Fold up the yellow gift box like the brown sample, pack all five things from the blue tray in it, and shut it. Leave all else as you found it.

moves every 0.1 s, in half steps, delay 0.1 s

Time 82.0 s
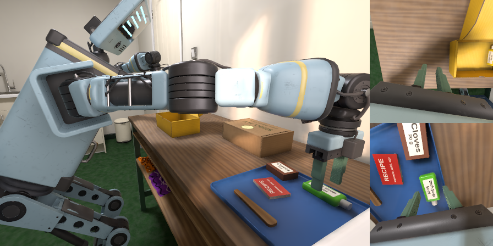C515 R580568348499600500593500536056e503510346 L461533540515599508521504402024e389496575

hold
hold
R500500500499500498497
hold
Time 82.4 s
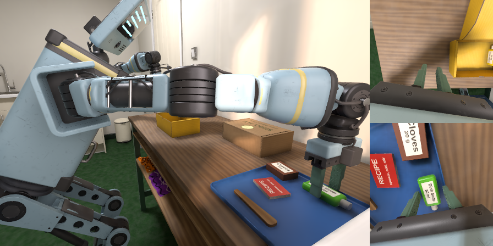C515 R580569348500600500593500536053e503510345 L461533540515599508521504402024e389496575

R500500500500500500497
hold
R500500500500500500497
hold
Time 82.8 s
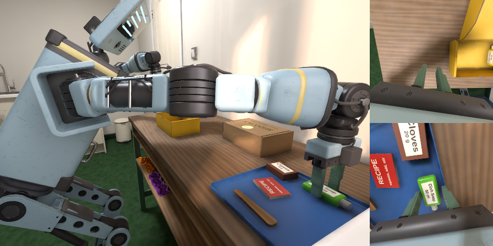C515 R580569348500600500593500536047e503510345 L461533540515599508521504402024e389496575

R500500500500500500497
R500500500
R500500500500500500497
hold
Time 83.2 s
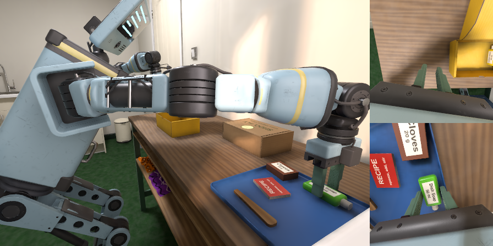C515 R580569348500600500593500536042e503510345 L461533540515599508521504402024e389496575

R500500500500500500497
hold
R500494500
R500464500
R500438500
R500452500
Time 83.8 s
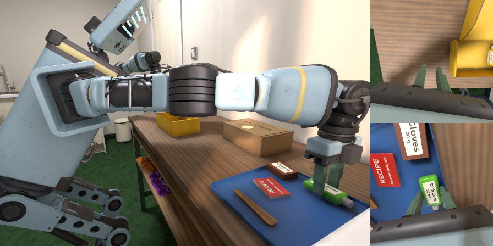C515 R580564348500600500593500536042e503507345 L461533539515599508521504402024e389496575

R500482500
hold
hold
R479496528500510500500e485488476 Le498500501
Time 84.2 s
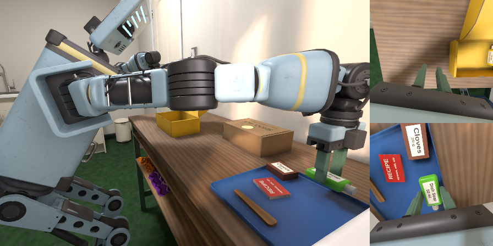C515 R580560348500600500593500536042e503507345 L461533540515599508521504402024e389496575

R458492556500520500500e472482453
R449490568500524500500e472486456
R441492580500530500500e476490465
R431490596501534502500
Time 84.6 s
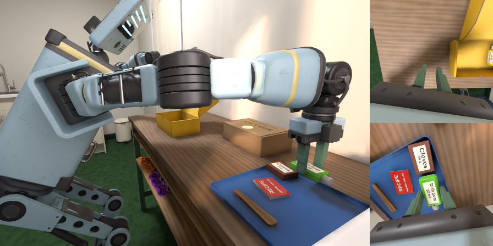C515 R571559359500600499597500522042e497503337 L461533540515599508521504402024e389496575

R422488603501536502500
R420486604502538499500
R420486604500538500500e498488501
R421486606501538502500e507482515
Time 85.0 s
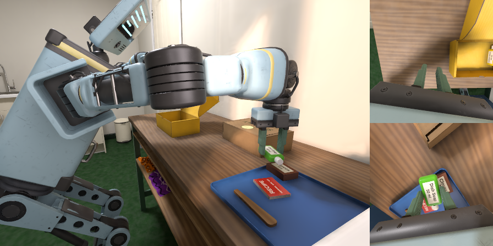C515 R555556381501600500600499495042e495502334 L461533540515599508521504402024e389496575

R421486609501538502500e513480525
R421488606501538502500e518480534
R420486604501538502500e520480540
R421486606501538502500e523478551
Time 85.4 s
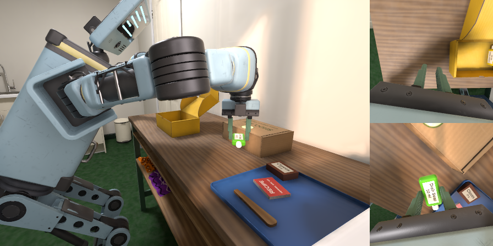C515 R538553404501600500595499467042e499498341 L461533540515599508521504402024e389497575

R420486607501538502500e525472562
R421486606500538500500e524470571
R421488606500538500500e524472579
R423488605501538502500e520472587
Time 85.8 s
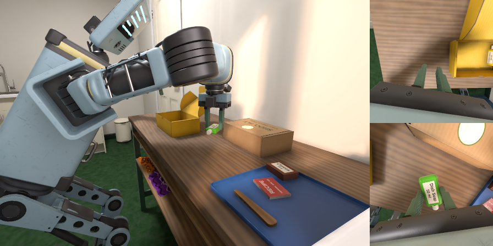C515 R522550427501600499582499442042e504492356 L461533540515599508521504402024e389496575

R423488605501538502500e513466595
R426488605500536500500e509470599
R431490608500530500500e502472607
R439492615501524502500e496478615
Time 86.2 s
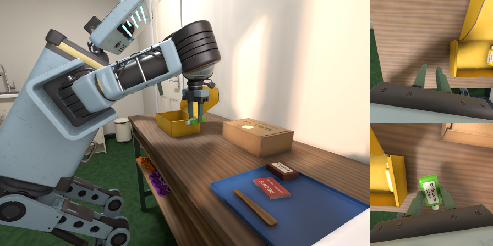C515 R505548451500600499563499423042e506485378 L461533539515599508521504402024e389496575

R447494618500518500500e490488620
R451496620502512499500e481494622
R453498622502510499500e471498619
R453498622503510500500e463504621
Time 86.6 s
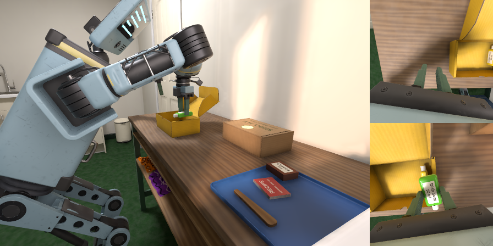C515 R494547477500600499553499415042e502483405 L461533540515599508521504402024e389496575

R453498622503512500500e453506616
R456502619502512499500e445514615
R465528596500508500500e453528593
R475558564500504500500
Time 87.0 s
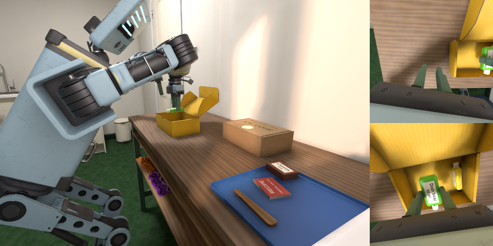C515 R484547503500600500546500411042e491486429 L461533540515599508521504402024e389496575

R490576532502502499500
R499582508
R502572499
R502552499
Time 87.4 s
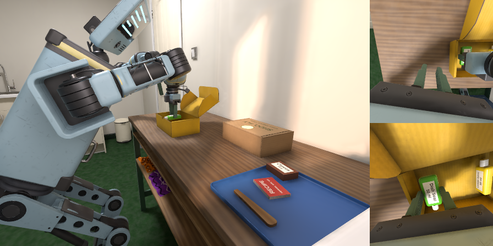C515 R482564509500600499545499410042e491496434 L461533539515599508521504402024e389496575

R502530499
R502516499500500500508
Re498498501
R500504500
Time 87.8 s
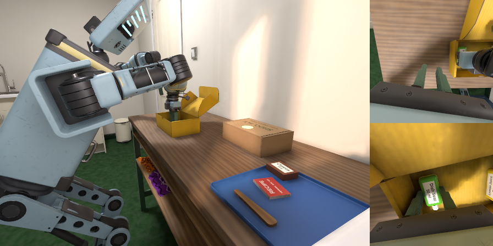C515 R482570508500600500545500410050e491498435 L461533540515599508521504402024e389496575

hold
hold
hold
R496456498
